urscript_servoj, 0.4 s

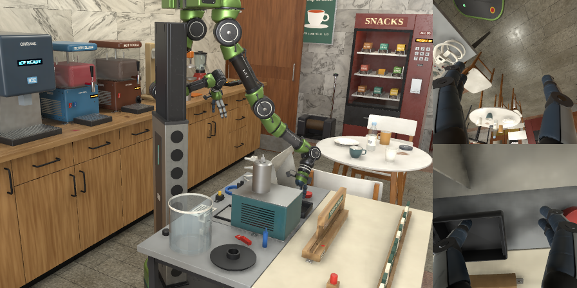R joints 18 22 32 -29 -84 -47, 421 -377 788, -7 9 -99, 79 61 0, 117, tips 0 -67 146, 12 66 147, -12 66 147. L joints -3 -36 143 -41 -98 -91, 269 285 1092, 18 1 -98, -4 100 0, 126, tips 0 75 145, 12 -74 147, -12 -74 147. Torso joints 833. Base. Camera -689 -1939 1623, 38 88 -29, 92 -39 3
servoj([0.3114, 0.3891, 0.5519, -0.5063, -1.4730, -0.8172]) # right
rq_move(19) # right
set_thumb([0.000, -0.067, 0.146]) # right
set_index([0.012, 0.066, 0.147]) # right
set_middle([-0.012, 0.066, 0.147]) # right
servoj([-0.0516, -0.6206, 2.4905, -0.7190, -1.7182, -1.5848]) # left
rq_move(0) # left
set_thumb([0.000, 0.075, 0.145]) # left
set_index([0.012, -0.074, 0.147]) # left
set_middle([-0.012, -0.074, 0.147]) # left
set_torso([0.833])
set_base([0.000, 0.000, 0.0000])

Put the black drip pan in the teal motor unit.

servoj([0.3333, 0.2783, 0.8446, -0.5151, -1.6224, -0.9223]) # right
rq_move(0) # right
set_thumb([0.000, -0.084, 0.140]) # right
set_index([0.012, 0.083, 0.142]) # right
set_middle([-0.012, 0.083, 0.142]) # right
servoj([-0.0516, -0.6218, 2.4913, -0.7189, -1.7178, -1.5844]) # left
